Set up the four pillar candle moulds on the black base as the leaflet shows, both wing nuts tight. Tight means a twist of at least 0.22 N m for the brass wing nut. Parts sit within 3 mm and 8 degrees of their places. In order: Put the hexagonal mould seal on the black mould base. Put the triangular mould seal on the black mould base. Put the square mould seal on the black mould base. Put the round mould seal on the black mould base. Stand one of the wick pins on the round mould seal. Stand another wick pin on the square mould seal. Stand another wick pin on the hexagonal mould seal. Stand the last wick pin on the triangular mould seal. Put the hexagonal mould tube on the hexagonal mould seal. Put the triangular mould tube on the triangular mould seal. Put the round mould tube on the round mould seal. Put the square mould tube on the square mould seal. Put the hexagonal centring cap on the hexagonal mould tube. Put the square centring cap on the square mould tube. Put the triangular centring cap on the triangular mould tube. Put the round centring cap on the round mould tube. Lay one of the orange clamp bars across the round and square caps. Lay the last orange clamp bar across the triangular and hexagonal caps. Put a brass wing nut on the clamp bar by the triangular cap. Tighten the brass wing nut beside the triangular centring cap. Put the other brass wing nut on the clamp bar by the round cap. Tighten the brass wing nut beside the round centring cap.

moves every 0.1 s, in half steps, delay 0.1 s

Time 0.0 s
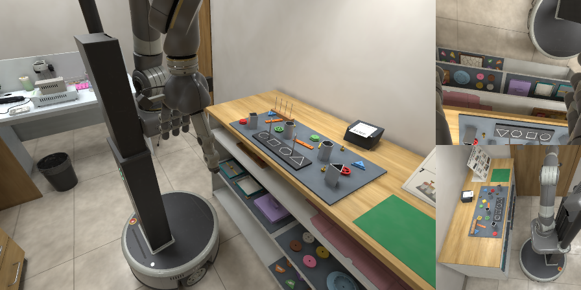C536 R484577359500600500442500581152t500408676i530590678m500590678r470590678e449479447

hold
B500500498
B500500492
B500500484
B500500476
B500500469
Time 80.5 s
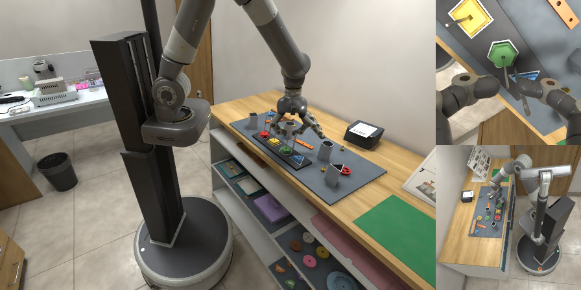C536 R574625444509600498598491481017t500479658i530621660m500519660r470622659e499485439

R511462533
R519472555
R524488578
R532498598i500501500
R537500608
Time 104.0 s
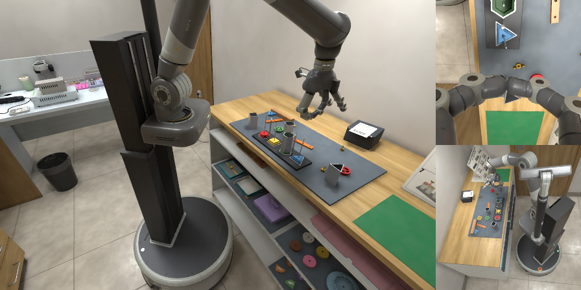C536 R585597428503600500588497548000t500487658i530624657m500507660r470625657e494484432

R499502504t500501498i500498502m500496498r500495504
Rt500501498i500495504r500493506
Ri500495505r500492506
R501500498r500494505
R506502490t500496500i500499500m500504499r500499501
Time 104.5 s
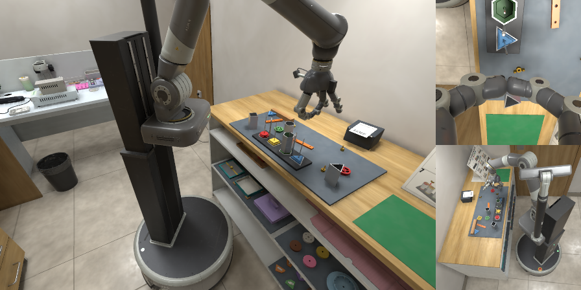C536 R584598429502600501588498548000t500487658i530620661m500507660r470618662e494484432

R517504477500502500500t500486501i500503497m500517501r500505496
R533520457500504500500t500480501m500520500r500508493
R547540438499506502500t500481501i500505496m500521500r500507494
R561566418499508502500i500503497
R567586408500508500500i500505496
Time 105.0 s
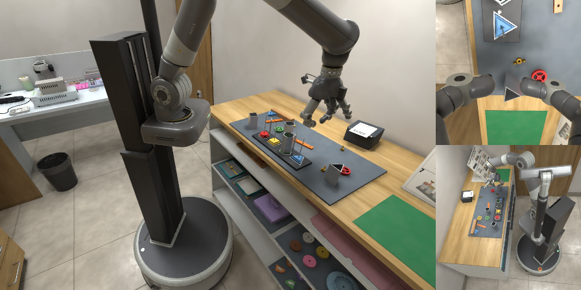C536 R591603420501600500589499546032t500470659i530618663m500526660r470623658e502489427

R562590414500508500500i500505495
R552580429498506499500t500499500
R536558452498504496500t500500499
R522534471
R509512486500502497500
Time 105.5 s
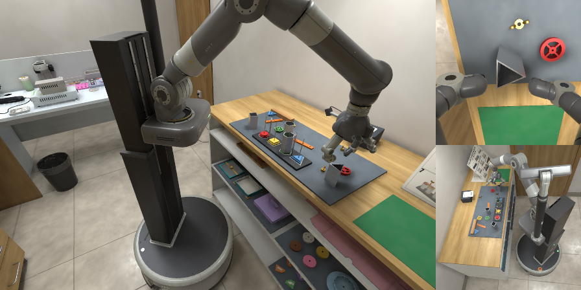C536 R606624400500600501592500540045t500464658i530624657m500533660r470624657e522506416

R503504497
hold
hold
hold
hold
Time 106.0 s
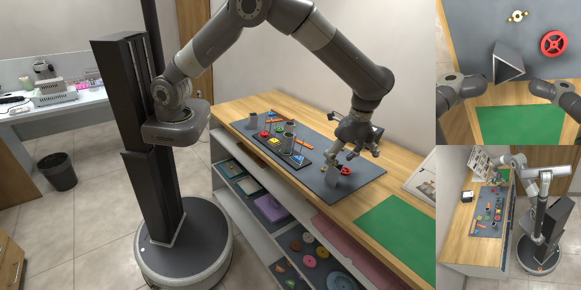C536 R607626398501600500592499539045t500465658i530624657m500533660r470624657e523507415

R502510501500498500500
R502518501
R502520501
R500516500498500499500
R499512502
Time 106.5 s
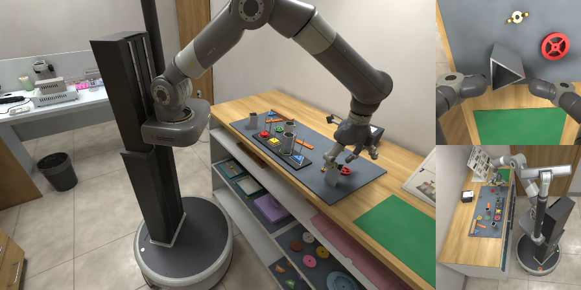C536 R608630398501600500592499540045t500465658i530624657m500533660r470624657e524508415

R499508502
R500506500
hold
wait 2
Rt500503500m500495500
hold
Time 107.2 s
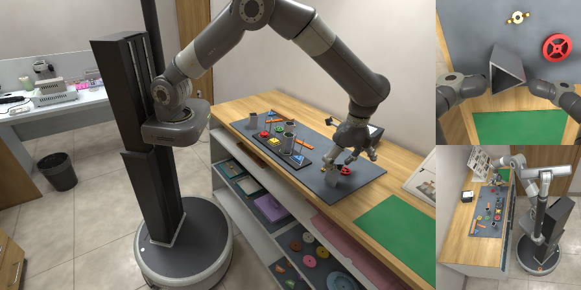C536 R608631398501600500592499540045t500465658i530624657m500533660r470624657e525509415

Rt500505500m500495500
Rt500506500m500495500
Rm500495500
Rt500499500m500499500
Rt500501499i500499502m500495498r500498501
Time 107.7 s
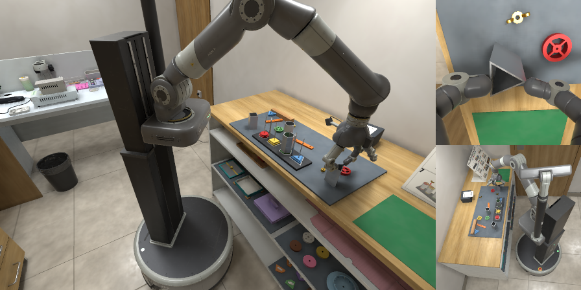C536 R608631398501600500592499540035t500469658i530624657m500528661r470624657e525509415

Rt500503498i500495504m500492496r500493506
R498498499t500506498i500493506m500490496r500492506
R500492500i500492506r500492506
R499480502t500507497i500492506m500489496r500492506
R495462506i500492506r500492505
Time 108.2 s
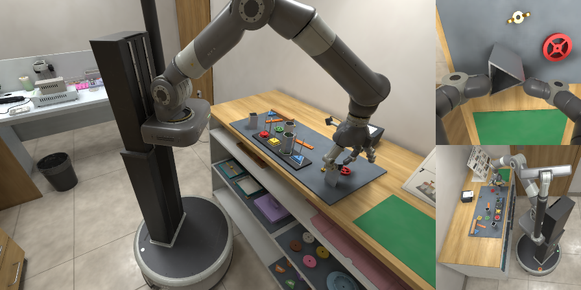C536 R607630398501600500592499540035t500469658i530618662m500527660r470616663e525509415

R490444512500498500500i500492505r500492505
R480428527i500492505r500492505
R469416542499496502500i500492505r500492504
R457414560499494502500i500492505r500492504
R445418571499494502500i500492504r500493504
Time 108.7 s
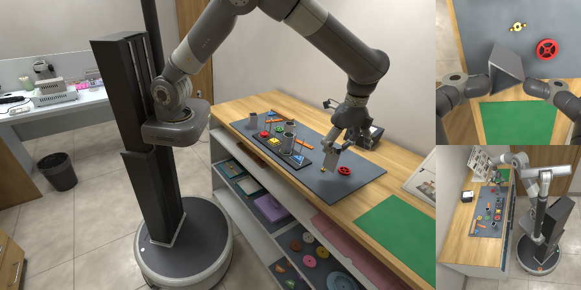C536 R603614404502600499591499542035t500469658i530606671m500527660r470604671e516499420

R441432576499494502500i500492504
R443448577500494503500i500494503r500495503
R450470565500494503500
R462486551502496501500
R473500535502498501500
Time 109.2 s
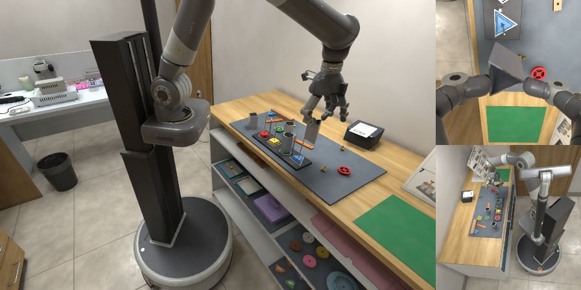C536 R588598424502600498588499547035t500469658i530595676m500527660r470596676e498486431

R485506521500498503500
R492506509
hold
hold
hold
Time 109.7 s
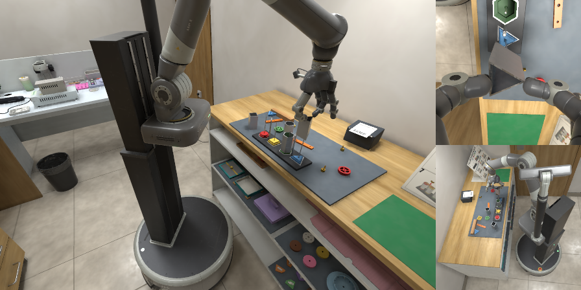C536 R584598429501600499588500548035t500469658i530595676m500527660r470595676e495484433

R502504501
R503510500500500503500
R503518500
R503526500
R499544502
